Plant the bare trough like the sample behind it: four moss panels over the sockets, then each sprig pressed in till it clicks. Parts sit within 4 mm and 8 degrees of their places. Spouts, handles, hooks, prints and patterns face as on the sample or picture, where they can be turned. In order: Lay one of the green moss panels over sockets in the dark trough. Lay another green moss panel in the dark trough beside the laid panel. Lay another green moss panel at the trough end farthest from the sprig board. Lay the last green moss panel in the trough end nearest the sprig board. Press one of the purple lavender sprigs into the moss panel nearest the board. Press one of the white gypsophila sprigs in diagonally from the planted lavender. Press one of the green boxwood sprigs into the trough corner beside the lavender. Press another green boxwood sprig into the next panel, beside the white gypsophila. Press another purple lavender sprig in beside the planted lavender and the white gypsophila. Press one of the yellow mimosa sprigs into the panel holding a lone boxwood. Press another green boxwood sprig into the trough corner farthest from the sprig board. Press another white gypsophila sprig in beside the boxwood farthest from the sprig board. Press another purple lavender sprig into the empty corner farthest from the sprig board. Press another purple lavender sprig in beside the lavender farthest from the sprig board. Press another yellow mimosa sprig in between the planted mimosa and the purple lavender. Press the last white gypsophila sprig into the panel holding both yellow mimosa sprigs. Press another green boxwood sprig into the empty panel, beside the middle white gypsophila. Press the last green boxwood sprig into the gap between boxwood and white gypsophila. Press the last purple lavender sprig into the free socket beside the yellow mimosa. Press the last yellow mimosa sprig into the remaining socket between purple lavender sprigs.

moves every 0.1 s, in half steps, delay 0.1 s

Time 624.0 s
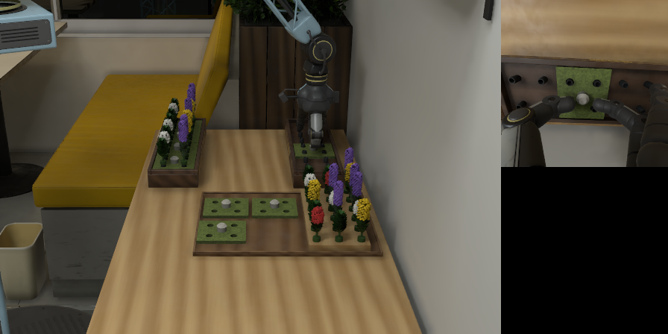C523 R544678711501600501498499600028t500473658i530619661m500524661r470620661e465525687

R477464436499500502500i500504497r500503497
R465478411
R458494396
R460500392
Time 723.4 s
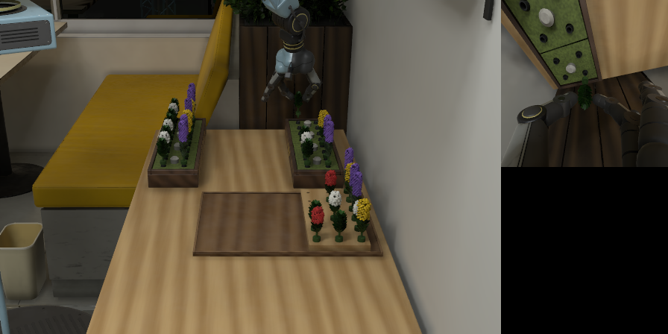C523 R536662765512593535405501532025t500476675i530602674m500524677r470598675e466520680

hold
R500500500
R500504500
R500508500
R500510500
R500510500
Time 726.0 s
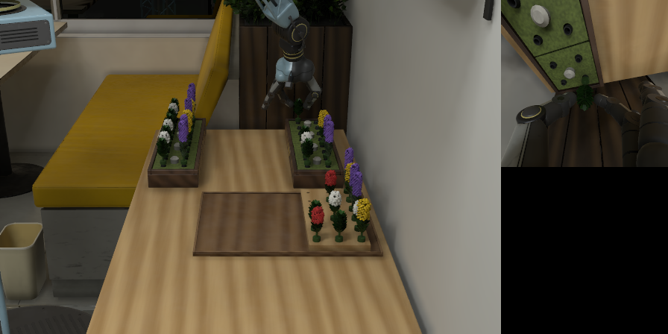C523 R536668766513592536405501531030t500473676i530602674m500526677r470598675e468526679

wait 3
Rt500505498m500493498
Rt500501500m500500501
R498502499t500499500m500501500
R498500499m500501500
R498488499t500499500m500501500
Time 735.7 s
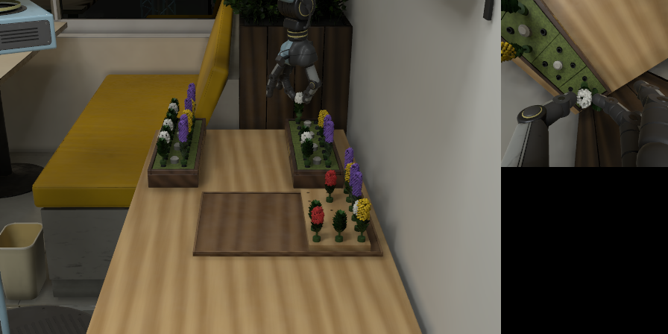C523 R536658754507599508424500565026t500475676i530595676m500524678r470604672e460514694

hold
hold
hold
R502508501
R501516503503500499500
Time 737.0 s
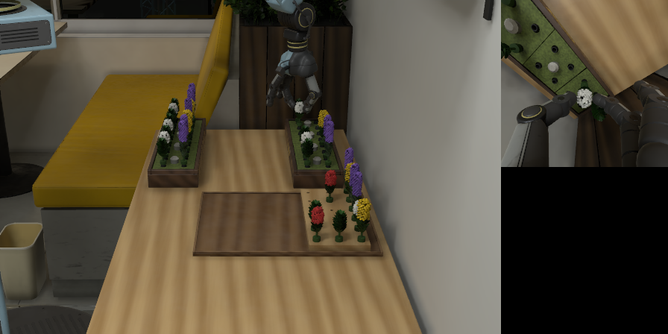C523 R536667754507599509424500565028t500474676i530595676m500525678r470604672e462521695

R500512500
R500518500
hold
hold
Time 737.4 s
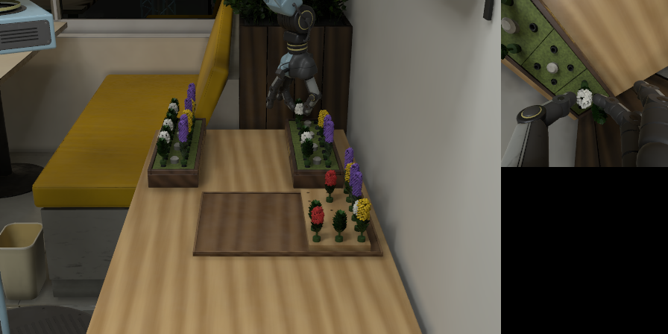C523 R536667754508599509424500565028t500474676i530595676m500525677r470604672e462522695

R497504501500500500500
R498496499
R500496500
hold
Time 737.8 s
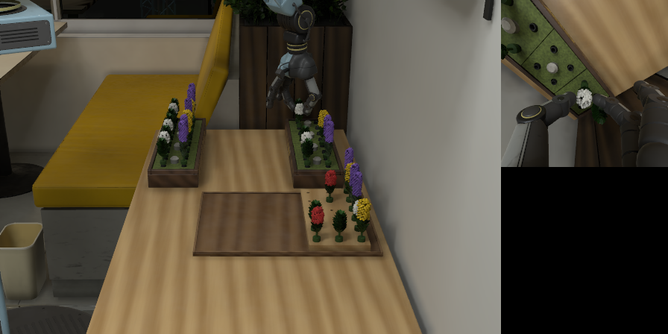C523 R536667754508599509424500565028t500473676i530595676m500525677r470604672e462521695

hold
Rt500508498m500489497
R500500500t500503499m500496499
Rt500499500m500501500
R500498500
R500486500t500499500m500501500
R498468499t500501500m500499500
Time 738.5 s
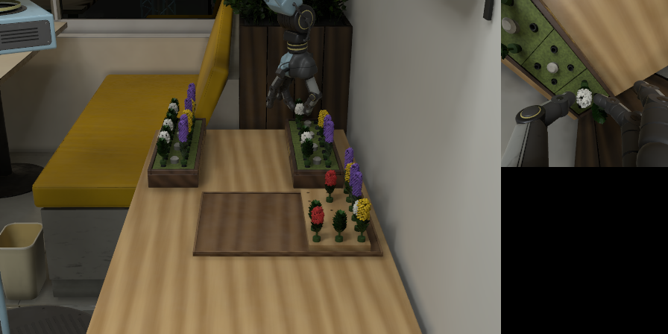C523 R536667754507599509424500565032t500472676i530595676m500527678r470604672e462521695

R499436493e488450493
R501414482t500501500i500504498r500503498e485432482
R509406457501500498500i500515492r500511493e486422460
R513418429503500499500i500517491e492426438
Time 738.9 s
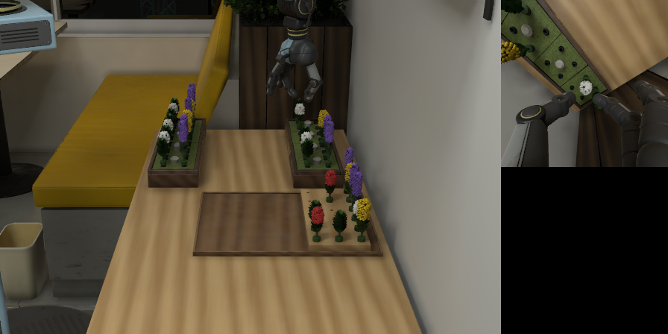C523 R537651750508599510424500565030t500472676i530599674m500526678r470607671e459508691

R519444402504500498500i500516490r500511492
R519468389504500498500i500516489r500510492
R519490382504500498500i500513490r500509492
R522498381505500499500i500510492r500507494
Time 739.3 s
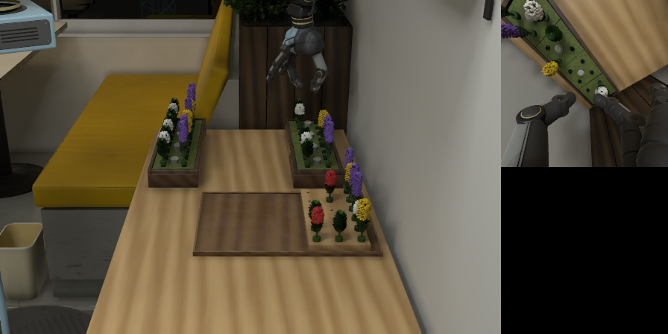C523 R540644732510599512424500565030t500472676i530618663m500526678r470619662e459499679

R522504381506500497500
R520506380505500496500i500504496r500503498
R519506382505500496500
R522504381505500496500
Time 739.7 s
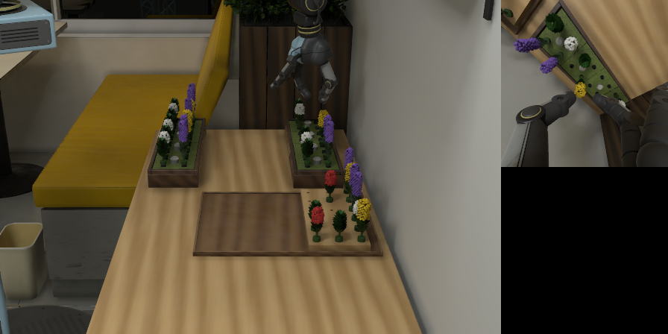C523 R545644706513598516424500565030t500472676i530622660m500526678r470625657e461497656

R522506381
R522506381504500498500
R521506383505500496500r500502498
R520506380505500496500
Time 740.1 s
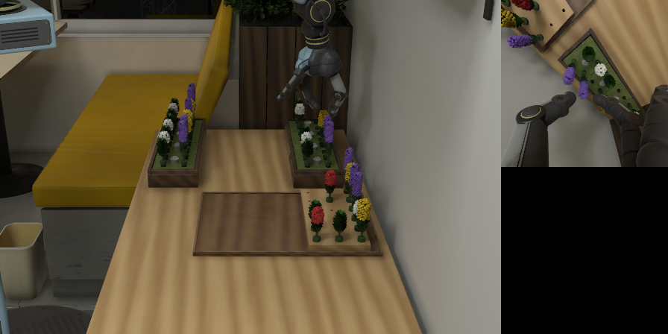C523 R549646682515597518424500565030t500472676i530622660m500526678r470623659e460498637

R522504381505500496500
R522504384505500496500
R521506383505500496500e485524413
R519506382505500496500e484526415
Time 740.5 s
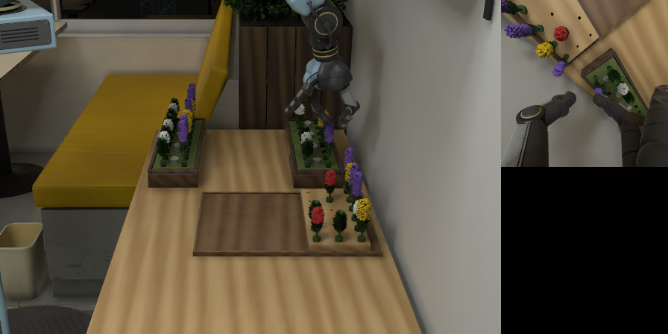C523 R554647658518596521424500565030t500472676i530622660m500526678r470623659e458503619

R522504381505500496500e481530416
R522506381505500496500e480534417
R522508381505500496500
R521510383505500496500
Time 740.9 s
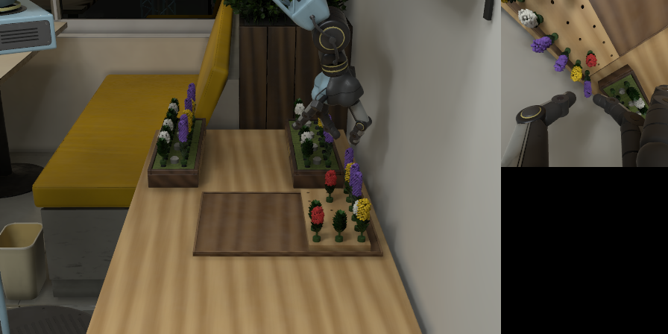C523 R558648637520595524424500565030t500472676i530622660m500526678r470623659e455507607

R519514389505502496500
R518520400505502496500
R513522429
R508524458
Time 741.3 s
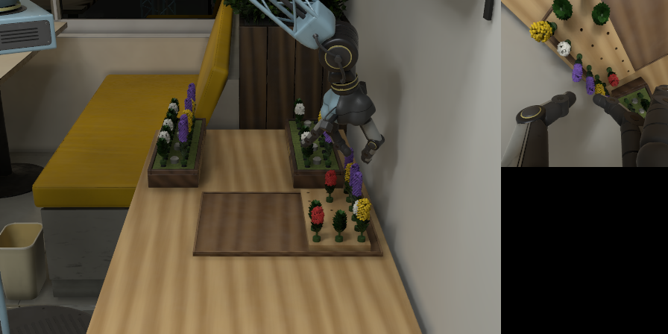C523 R561651616522594527424499565030t500472676i530622660m500526678r470623659e452517592

R503514486
hold
hold
hold
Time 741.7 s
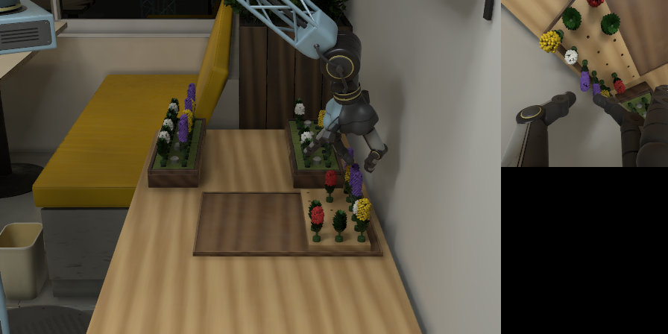C523 R562653612523593527424499565030t500472676i530622660m500526678r470623659e451521590

R500500500
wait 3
R499512502
R499524502
R499536502
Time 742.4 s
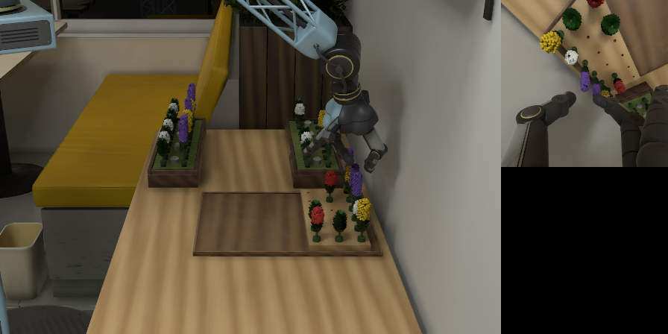C523 R562654612523594527424500566030t500472676i530622660m500526678r470623659e452522590

R502538501
R500532500
R500522500t500502500i500503497m500499500r500502498
R500514500t500506500m500496500
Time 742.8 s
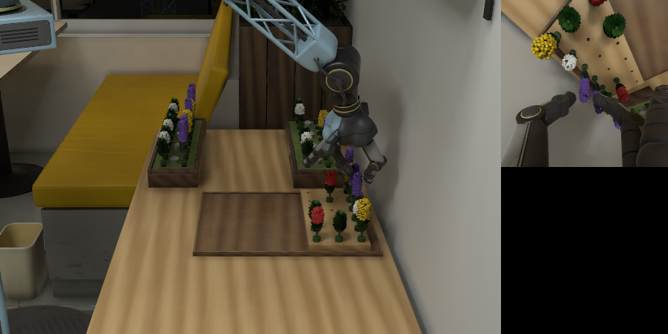C523 R562661613523594527424499565030t500472676i530622660m500526678r470623659e453528590

hold
R500502500t500506500m500496500
Rt500501500m500500501
Rt500503498i500503497m500494498r500502498
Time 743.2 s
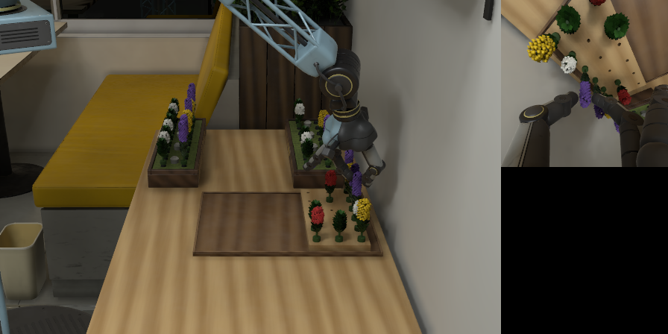C523 R562663613523594527424500565023t500477676i530621660m500523678r470622660e453529590

R500498500t500506497i500499501m500488496r500498501
R500486500t500509496i500495504m500484494r500494505
R500468500i500493506m500486495r500492506
R500440500t500509497i500492506r500494505
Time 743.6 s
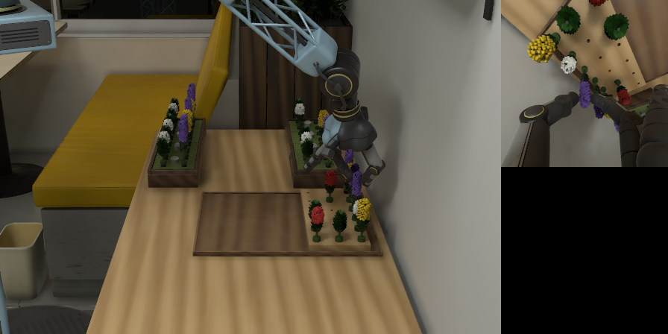C523 R562661613523594527424500565019t500478675i530618663m500520677r470616665e453526590

R499416502i500493505r500495503
R500394504i500495504r500498501
R498388512500498500500i500498501r500498501
R497390526500496500500r500494503
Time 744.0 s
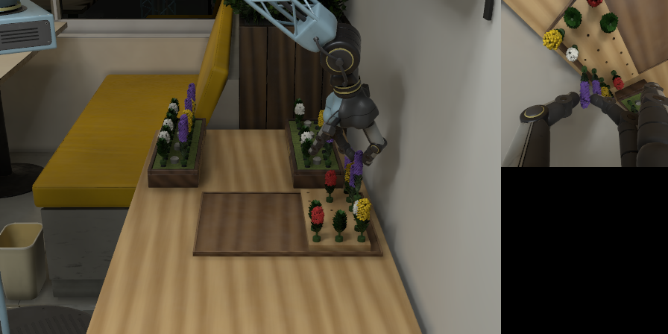C523 R562647613523593527425500566017t500479675i530608670m500520677r470609669e450517590

R495398545
R495414569502494501500i500497502r500494504
R492434590500492500500i500495503m500488496r500494503
R491462605500492500500
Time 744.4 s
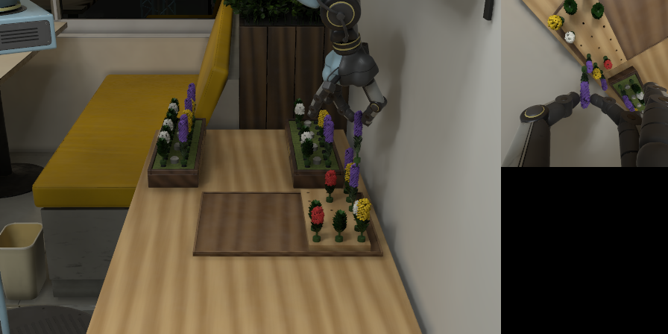C523 R561625623523593528422500563017t500480675i530607671m500520677r470603673e446499595

R491478612500492500500i500498501r500498501
R492492615502492501500i500498501r500497501
R490498614501490503500
R490502614502492501500
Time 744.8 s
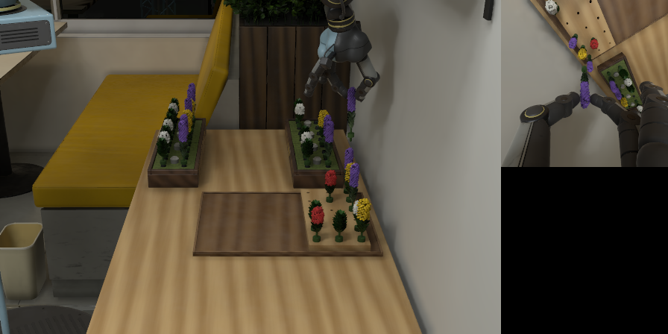C523 R559621646521593529419500559016t500480675i530603673m500519677r470598675e449495605

R489500616500492500500i500498501r500497501
R490500614500492500500
R492500615500490500500
R490502614500490500500e518494565
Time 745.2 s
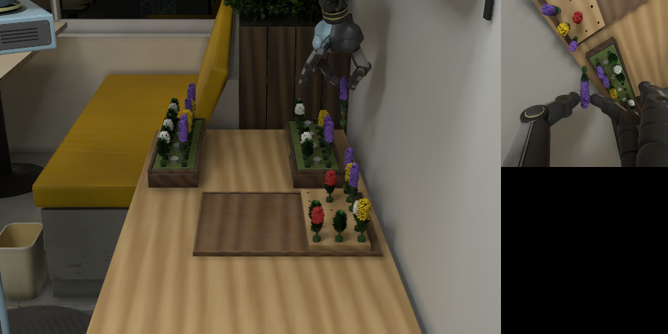C523 R558621666519593530416500555016t500480675i530601674m500519677r470595676e452493614

R489502616500492500500i500498501
R489498616500492500500
R491500617500492500500
R493500613500490500500
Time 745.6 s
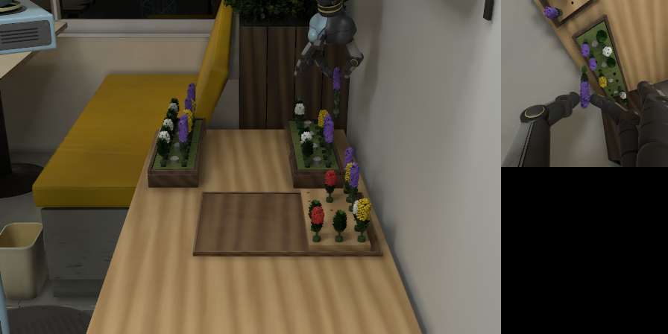C523 R555621692517593531413500549016t500480675i530600675m500519677r470594676e456493631

R490502614501490498500
R490500614501492498500
R490500614500492500500
R491500617500492500500
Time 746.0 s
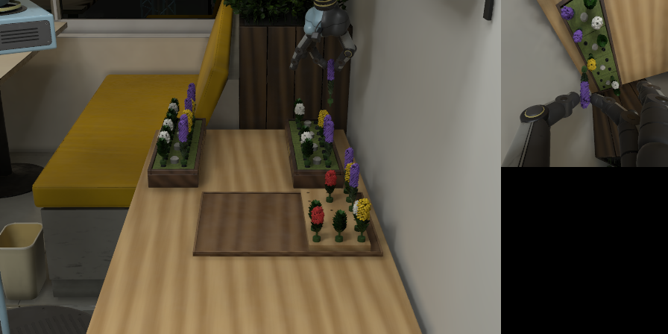C523 R554621715516593532410500543016t500480675i530599675m500519677r470594676e459495644

R491500617500492500500
R490500614501492498500
R491502612501492498500
R491514612501492498500
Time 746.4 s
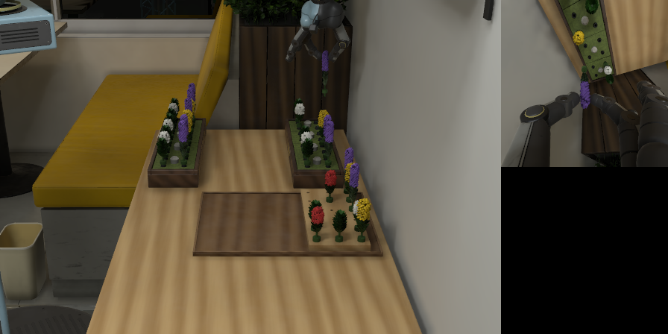C523 R552622738514593533407500538016t500480675i530599675m500519677r470594676e461499658

R492526611500492500500
R492550599500492500500
R495570582
R496588555501496498500
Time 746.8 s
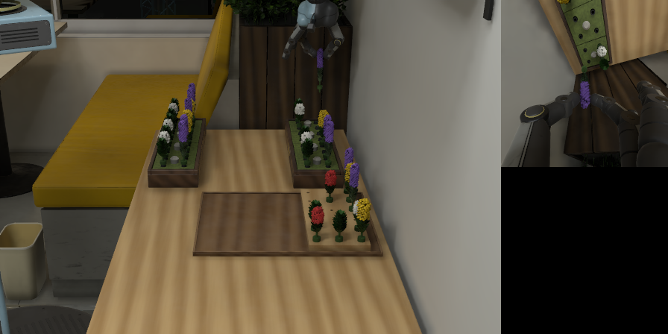C523 R550629759511594533405500533016t500480675i530599675m500519677r470594676e464509673

R497590533
R498572515
R500546504
R500520500
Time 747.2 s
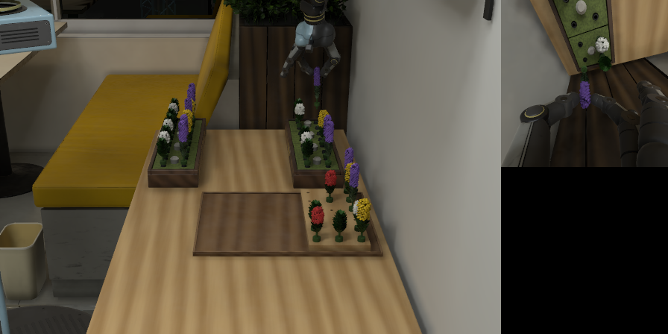C523 R550644766511593534405500531018t500479675i530599675m500520677r470594676e467520677

hold
hold
Ri500499500m500485495
hold
hold
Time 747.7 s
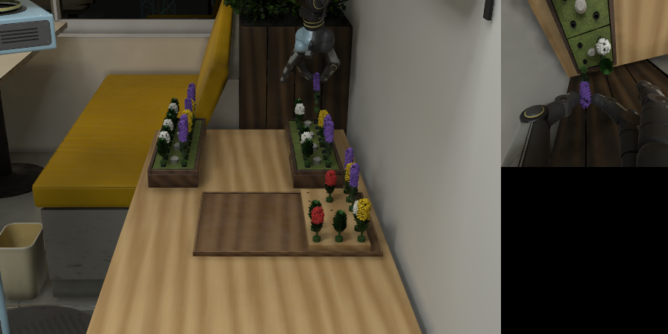C523 R549646766512593534405500532019t500479675i530598675m500521678r470594676e467521677

Ri500497501
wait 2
R500506500502500504500
R500512500503500506500
R500518500
R499516502
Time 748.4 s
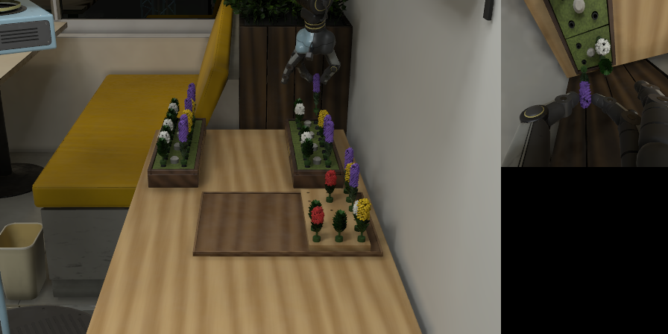C523 R549648766509593535405497532020t500478675i530596676m500521678r470594676e468524676

R499510502
hold
R501500498
hold
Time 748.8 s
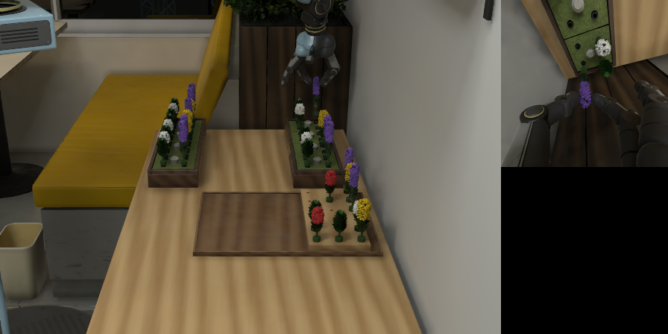C523 R549650766509593535405497532020t500478675i530596676m500521678r470594676e468525677

hold
R500502500
R500504500
R500508500
R500510500
